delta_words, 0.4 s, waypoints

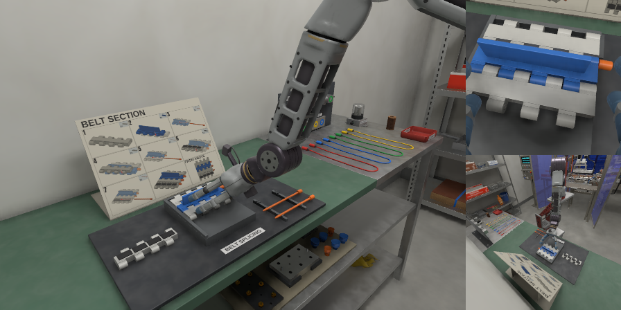R -63 412 709, -62 61 49, 61 -1 79, 126, tips 18 -72 147, 18 71 147, -18 71 147, -18 -71 146. Base. Camera 490, -1 39 92, 100 3 0

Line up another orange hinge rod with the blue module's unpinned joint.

R right 37 up 22 away 7 ccw 13 tipleft 1 close 27t500514500i500484500m500484500r500517500 B500500500
